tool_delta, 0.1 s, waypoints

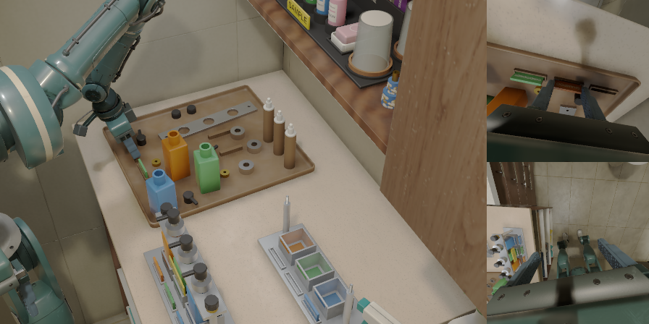R -342 710 460, 0 100 0, -78 0 -63, 110. L -294 1028 1188, 23 97 11, -44 0 90, 51. Base. Camera 1063, -1 67 74, 100 2 0

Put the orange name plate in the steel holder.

R500500500 L495500481500499500495 B500501500
